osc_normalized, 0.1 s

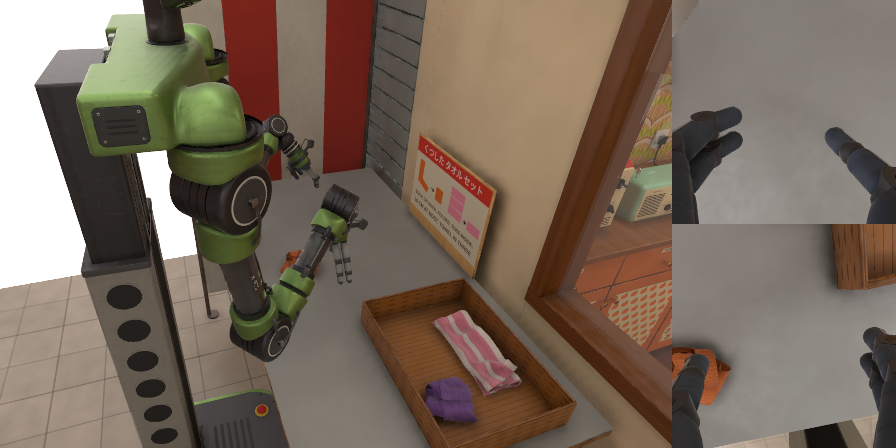R 386 68 924, 8 -5 -100, -9 -100 4, 126, tips 0 -74 146, 12 73 147, -12 73 146. L 421 528 940, 36 32 -88, 52 -85 -10, 70, tips 0 44 145, 12 -43 146, -12 -43 146. Base. Camera 43 -879 1713, 28 79 -55, 95 -31 4

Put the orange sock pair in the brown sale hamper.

[-0.049, 0.134, -0.019, 0.009, 0.017, -0.002, -1.00, 0.000, 0.000, 0.000, 0.000, 0.000, 0.000, 0.000, 0.000, 0.000, 0.000, 0.000, 0.000, 0.000, 0.000, 0.000, -0.11, 0.000, 0.000, 0.000, 0.000, 0.000, 0.000, 0.000, 0.000, 0.000, 0.000, 0.000, 0.000]
